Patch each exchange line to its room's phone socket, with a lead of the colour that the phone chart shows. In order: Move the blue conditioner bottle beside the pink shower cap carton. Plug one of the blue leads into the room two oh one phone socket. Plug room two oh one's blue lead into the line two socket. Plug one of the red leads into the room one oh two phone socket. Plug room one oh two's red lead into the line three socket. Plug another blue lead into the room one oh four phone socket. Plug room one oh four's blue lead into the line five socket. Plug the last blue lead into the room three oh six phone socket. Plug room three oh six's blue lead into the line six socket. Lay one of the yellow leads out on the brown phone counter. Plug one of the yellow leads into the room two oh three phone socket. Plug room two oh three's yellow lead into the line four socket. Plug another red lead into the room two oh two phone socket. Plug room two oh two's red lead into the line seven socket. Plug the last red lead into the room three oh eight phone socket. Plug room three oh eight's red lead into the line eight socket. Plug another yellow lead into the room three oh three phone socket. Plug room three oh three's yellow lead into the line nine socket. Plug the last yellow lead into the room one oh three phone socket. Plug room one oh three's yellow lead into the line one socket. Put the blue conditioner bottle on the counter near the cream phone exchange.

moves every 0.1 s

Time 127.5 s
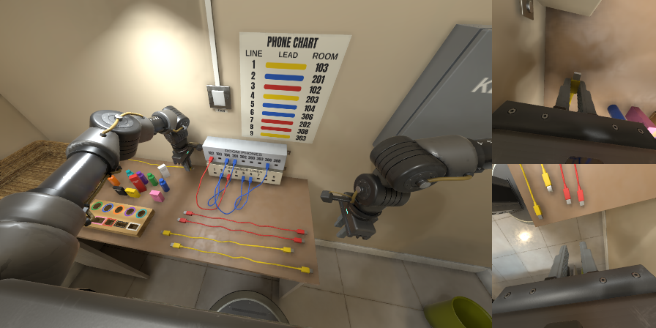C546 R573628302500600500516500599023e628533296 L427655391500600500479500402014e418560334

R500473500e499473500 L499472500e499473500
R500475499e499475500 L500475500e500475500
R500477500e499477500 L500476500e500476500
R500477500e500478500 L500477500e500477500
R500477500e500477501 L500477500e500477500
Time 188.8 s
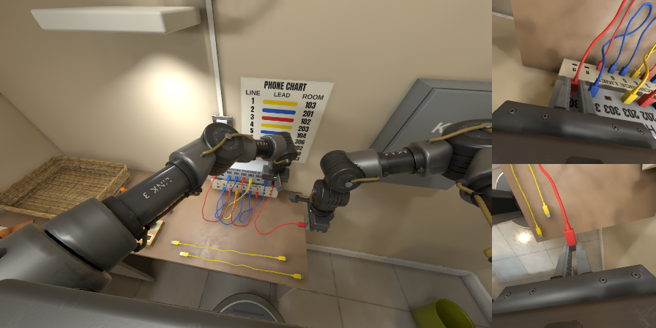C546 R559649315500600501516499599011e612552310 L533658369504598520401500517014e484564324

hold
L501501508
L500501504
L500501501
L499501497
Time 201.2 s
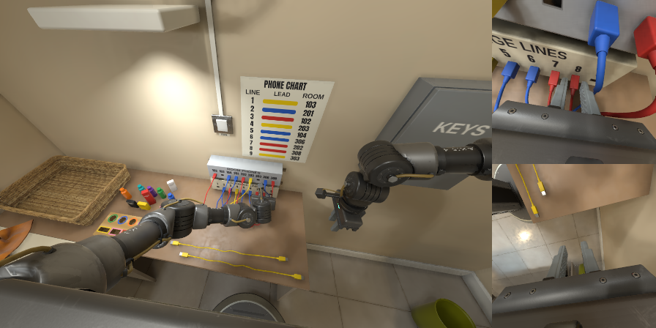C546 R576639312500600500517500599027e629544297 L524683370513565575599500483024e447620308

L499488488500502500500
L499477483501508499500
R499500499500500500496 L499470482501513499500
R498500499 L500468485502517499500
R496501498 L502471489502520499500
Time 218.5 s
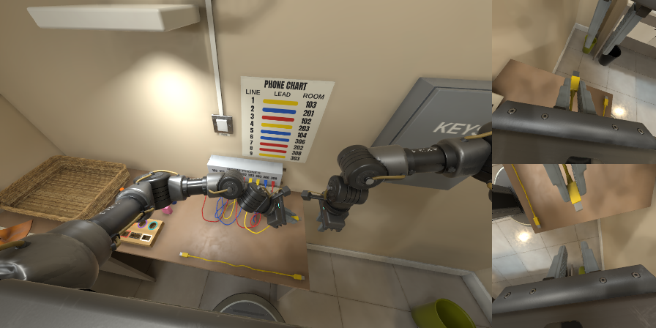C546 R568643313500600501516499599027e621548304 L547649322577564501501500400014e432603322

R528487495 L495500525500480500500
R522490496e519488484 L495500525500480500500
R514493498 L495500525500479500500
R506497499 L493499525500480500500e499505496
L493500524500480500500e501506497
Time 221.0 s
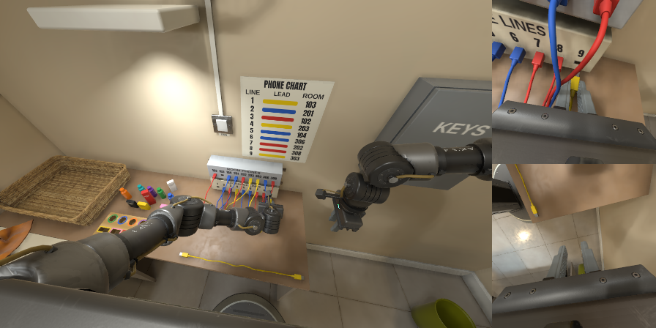C546 R576639311500600500516500599027e629544297 L531684361513564576599500483014e453617309

L500500500
hold
hold
L501500505
L501500510
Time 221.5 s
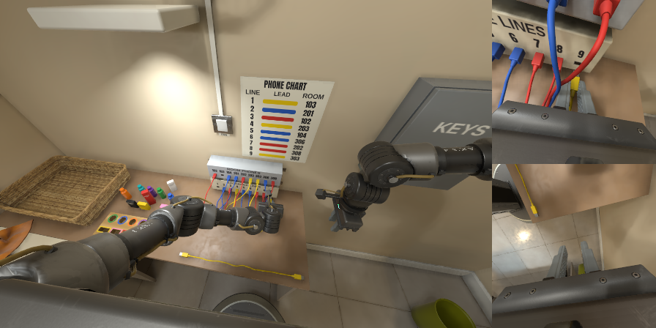C546 R576639311500600500516500599027e629544297 L531684362513564576599500483014e454617309

L502499513
L502499513
L503499513
L502499513
L502500513
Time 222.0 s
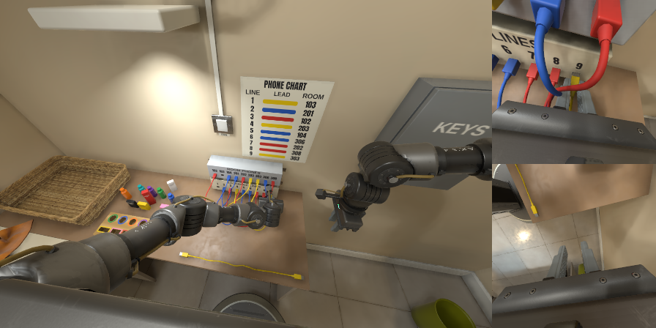C546 R576639311500600501516499599027e629544298 L532684368513564576599500483014e456617309

L502500515
L502500516
L502500517
L502500514500499500500
hold
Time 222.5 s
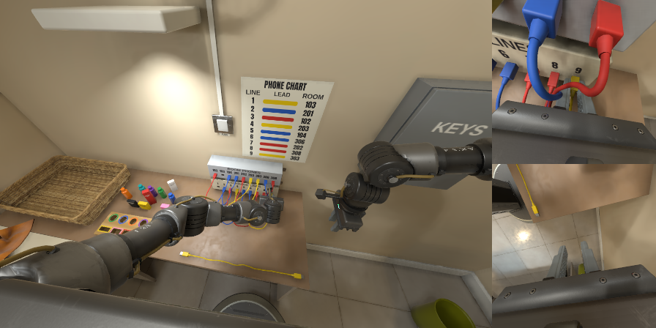C546 R576639312500600501516499599027e629544299 L533684370512565575599500484014e458617310

L501500510
L500500506
L500500502e498497503
L499500498
L499500498
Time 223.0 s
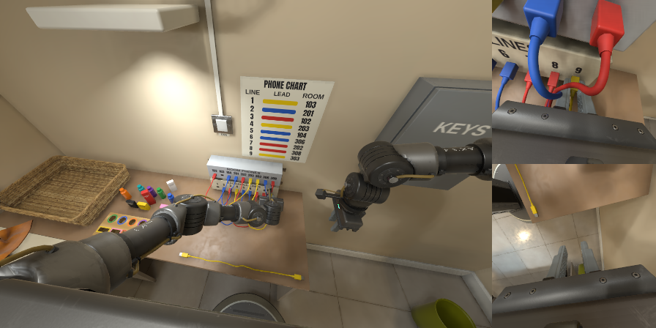C546 R576639311500600500516500599027e628544297 L532684368513564576599500484014e457616309

hold
hold
L499500498499500500510
hold
hold
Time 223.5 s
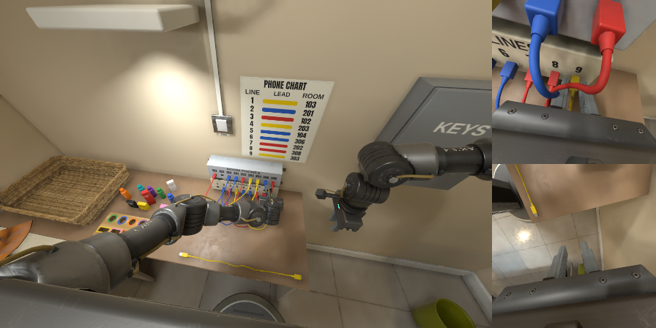C546 R576639311500600500516500599027e628544297 L532684368513564576599500484024e457616309

hold
L499496496
L499491491
L499483486501504500500
L499474482501510500500
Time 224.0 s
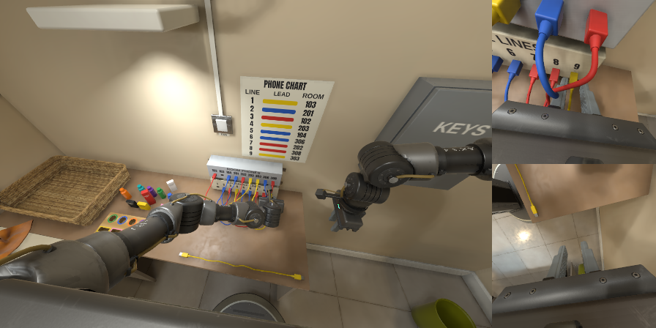C546 R576639311500600500516500599027e628544297 L532680365514564575598500482024e453616310

R499500499500500500496 L499469482502516499500
R498500498 L501469486502519499500
R497502496 L502471489502520499500e469481517
R497503494 L503471491502521499500e471479517
R496505492 L503471491502521499500e472479515
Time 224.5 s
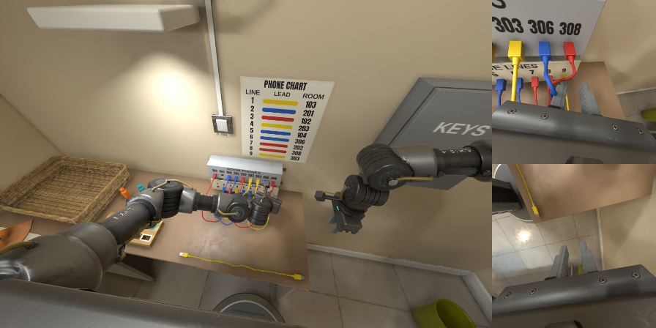C546 R575640310500600500516500599023e628545298 L533665358540561568587499450024e438608318

R494506490 L503471490502521499500e473479513
R491507487 L502471489502522499500e474478512
R490509485 L500472488501522499500e475476512
R489510483 L493476485500521502500
R489510483 L484481482499520505500
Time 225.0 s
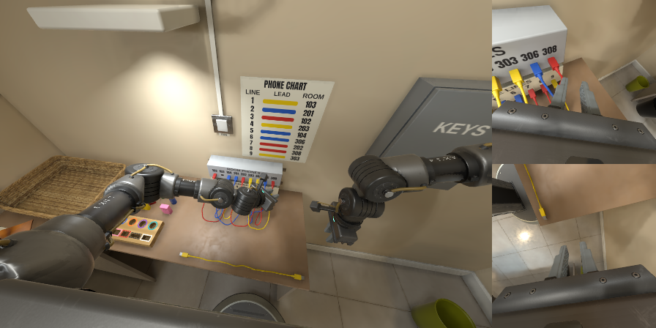C546 R571644303500600500516500599023e625548300 L531652351561560551564501423024e425597324

R489510482 L472488478498518509500
R489510481 L461497475497515514500e474470508
R488510482 L454503473496512517500e478467509
R488511482 L451505473495511518500e482467508
R489511482 L450506473495511518500e484469506
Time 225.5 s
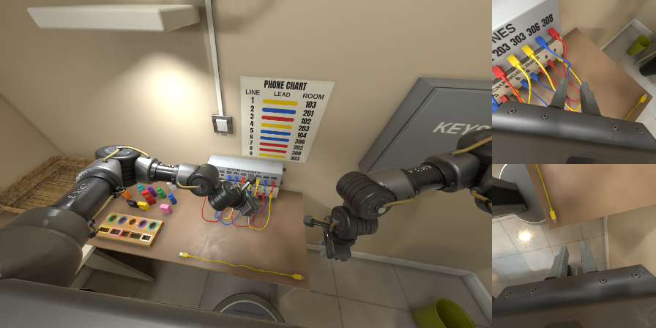C546 R565650294500600500516500599023e619554305 L512651339555577534543509410024e413583328

R490511482 L449507474495511519500
R489512483 L448507473495510519500
R490514484 L448507473495510519500
R491516485 L448506473496510519500
R492517487 L449506474496510519500e497477505
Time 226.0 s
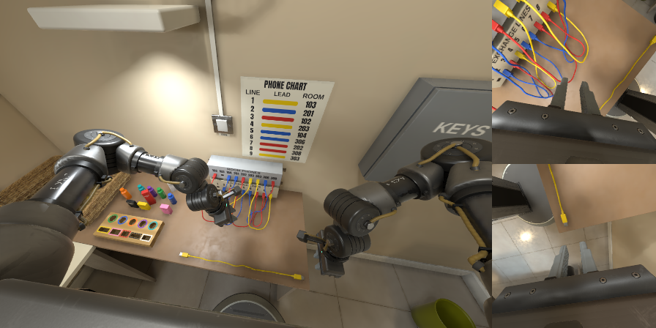C546 R560657286500600500516500599023e611563309 L487654326533592520523513403024e407571329

R493518488 L448505474495510519500e500477504
R494520490 L448505474495510519500
R495521492 L448505474495510519500
R496522494 L447505474495511519500
R497522496 L447504475496511519500e506489504
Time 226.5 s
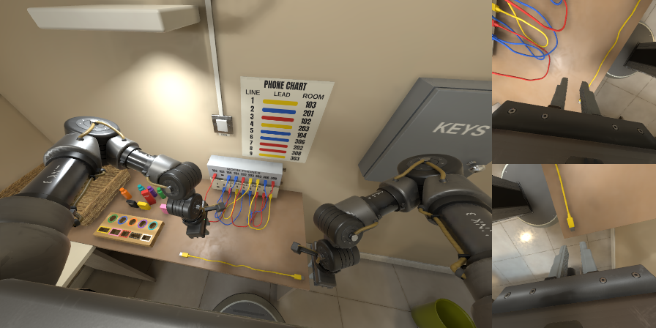C546 R558666282500600500516500599023e607574309 L464656314509599510504510401024e406563330

R499522497 L448504475496510519500e514484507
R500521498 L449509475496510519500e518492507
R501519499 L451519476496509518500e515511503
R500515500 L461533481496507514500e508530498
R499511500 L474545489498505509500e503541494
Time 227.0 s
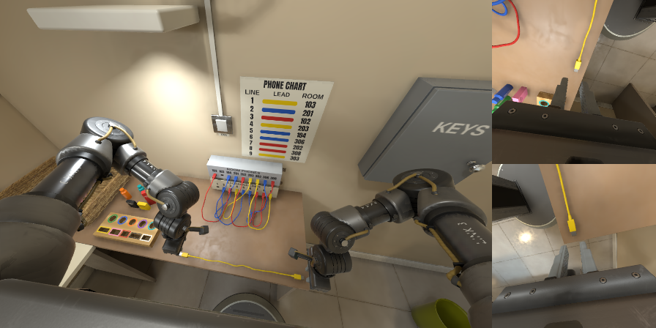C546 R557676281500600500516500599023e608583306 L440663303482598504486502401024e411565332

R499508501 L486546494499502505500e501539493
R500506500 L495536498
R500504500 L500521499
L501509500
hold
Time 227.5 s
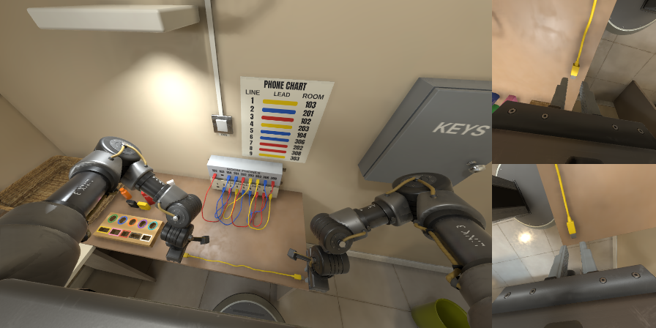C546 R557679281500600500516500599023e608585305 L437679301478597504484500401024e411578329

hold
hold
R500505500 L500505500500501500500
R501512500 L501512500
R501521500 L501521499
